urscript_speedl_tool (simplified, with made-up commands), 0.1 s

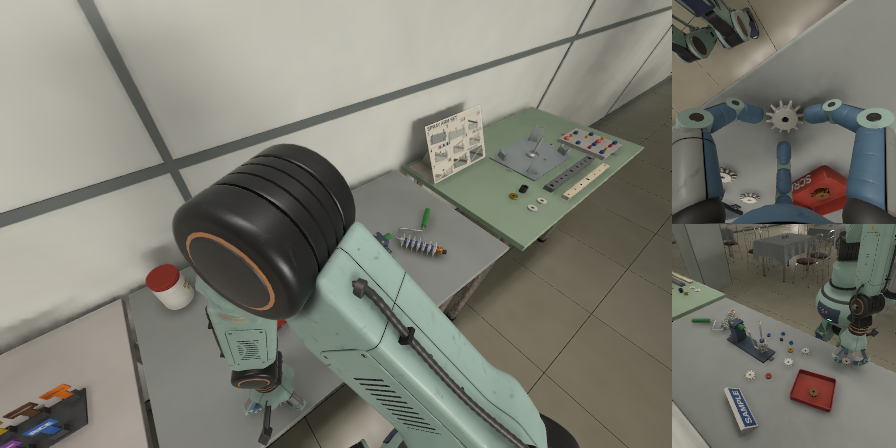R -133 740 151, 1 100 0, -89 1 45, 49, tips 0 -32 133, 28 16 133, -28 16 133. Base. Camera 754, 0 73 69, 100 0 0

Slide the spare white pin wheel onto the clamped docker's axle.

speedl(in_tool([0.006, -0.004, 0.043, 0.00, 0.00, 0.00]), a=5)
rq_move(168)
set_thumb([0.000, 0.000, 0.000])
set_index([0.000, 0.000, 0.000])
set_middle([0.000, 0.000, 0.000])
set_base([0.000, 0.000, 0.00])
